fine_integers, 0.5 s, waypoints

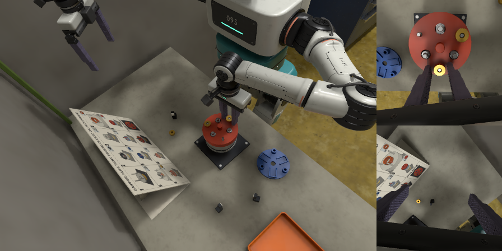R 541 -225 362, 0 0 -100, -82 -58 0, 128. L 349 178 150, 0 0 -100, 13 -99 0, 33. Base. Camera 654 481 866, -22 -47 -86, -74 65 -16
54074,-22519,36249,-27882,14456,26,12800,34854,17771,14956,-31331,-1967,6,3318,0,0,0

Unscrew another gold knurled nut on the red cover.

54068,-22548,36217,-27877,14462,33,12800,34881,17731,14962,-27762,14650,26,3318,-1,0,0
